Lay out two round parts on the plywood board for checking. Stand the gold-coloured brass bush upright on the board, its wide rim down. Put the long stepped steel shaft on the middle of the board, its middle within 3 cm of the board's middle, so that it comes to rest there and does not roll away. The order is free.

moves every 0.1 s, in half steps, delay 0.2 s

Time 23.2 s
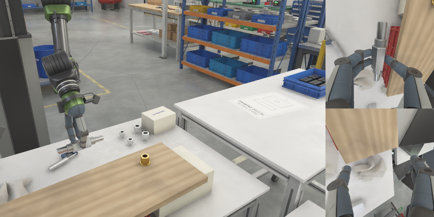C526 R405606358527589463546454424126t500425646i512574647m488574647e347551436 L440617425512598483558479421023t500517644i512477646m488477646e398605525

L580484375499498498500
L578490377
L568508390499498498500
L557528411
L537544443
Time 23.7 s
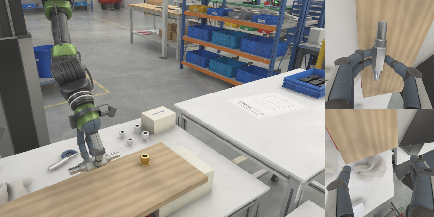C526 R406606358527589463546454424126t500425646i512574647m488574647e347551436 L456615400513598484559479422023t500517644i512477646m488477646e408586505

L519548472
L505536491
Lt500480492
hold
hold
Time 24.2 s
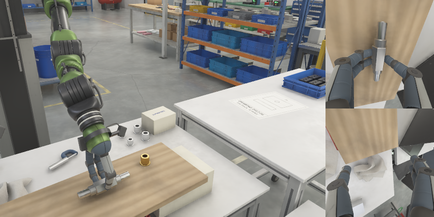C526 R406606358527589463546454424126t500425646i512574647m488574647e347551436 L463623390513598483559479422023t500517644i512477646m488477646e413569494

hold
hold
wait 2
L498492507
hold
hold
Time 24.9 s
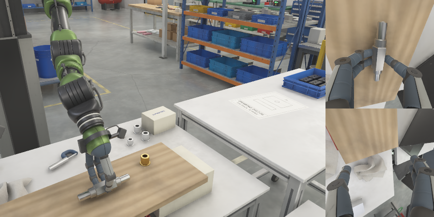C526 R406606358527589463546454424126t500425646i512574647m488574647e347551436 L463624390513598483559478422023t500518644i512478646m488477646e413569494

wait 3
L498498507
L498500507
L498502504
L498502504
L498502504
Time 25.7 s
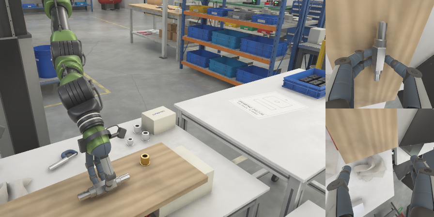C526 R406606358527589463546454424126t500425646i512574647m488574647e347551436 L463624390513598483559478422023t500518644i512478646m488477646e413570495

L497502505
L498504507
L499494506
hold
hold
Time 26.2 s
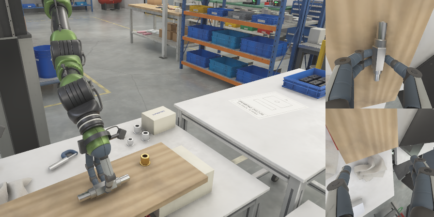C526 R405605358527589463546454424126t500425646i512574647m488574647e347551436 L463624390513598483559478422023t500518644i512478646m488477646e413569495

hold
hold
hold
L498496504t500489496i500510497m500509497
L498494504t500499500i500501500m500501500
L498492504t500501500i500499500m500499500
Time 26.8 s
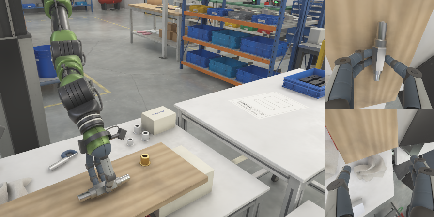C526 R405606358527589463546454424126t500425646i512574647m488574647e347551436 L463624390513598483559478422023t500518644i512478646m488477646e413569495

L498490504t500503500i500498500m500498500
L496478508t500503500i500497500m500497500
L493462511t500510500i500492500m500492500
L489436519t500518501i500482500m500482500
L484414528t500521501i500482500m500481500
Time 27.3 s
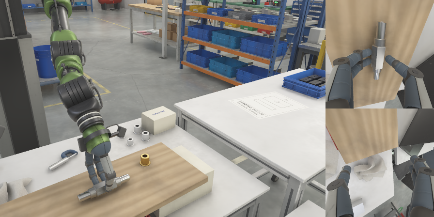C526 R405606358527589463546454424126t500425646i512574647m488574647e347551436 L463622390513598483559478422031t500522645i512474647m488473646e413570495

L478400546t500516500i500488500m500489500
L471400566m500496500
L463410585i500499500
L460422601
L460436601
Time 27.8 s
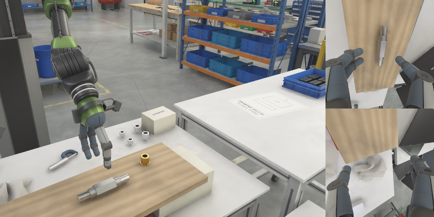C526 R405606358527589463546454424126t500425646i512574647m488574647e347551436 L459606397514597482559478423071t500545645i512456647m488456647e411577499

L464446593
L473458575
L479468557
L487480536
L493490521
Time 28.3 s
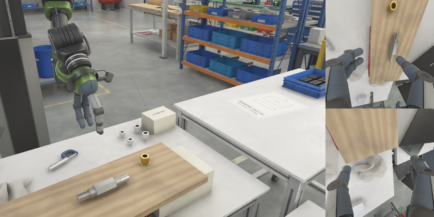C526 R405605358527589463546454424126t500425646i512574647m488574647e347551436 L452594415514597482559478423072t500545645i512456647m488456647e408588507

hold
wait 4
L500498500
hold
hold
hold
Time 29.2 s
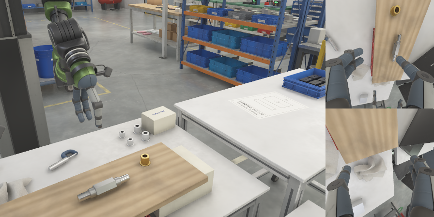C526 R405605358527589463546454424126t500425646i512574647m488574647e347551436 L451592418513598483559478422072t500545645i512456647m488456647e407590508

hold
hold
hold
hold
hold
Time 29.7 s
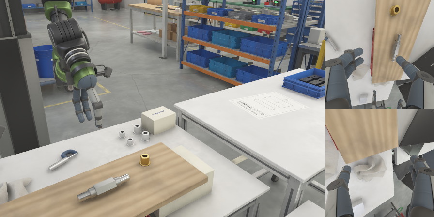C526 R405605358527589463546454424126t500425646i512574647m488574647e347551436 L451592418513598483559478422072t500545645i512456647m488456647e408590508

hold
hold
hold
hold
hold
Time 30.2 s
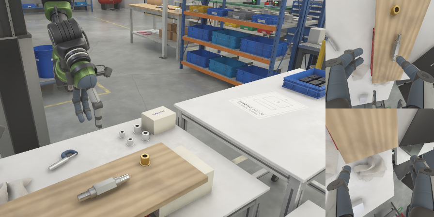C526 R405605358527589463546454424126t500425646i512574647m488574647e347551436 L451592418513598483559478422072t500545645i512456647m488456647e408590508

done
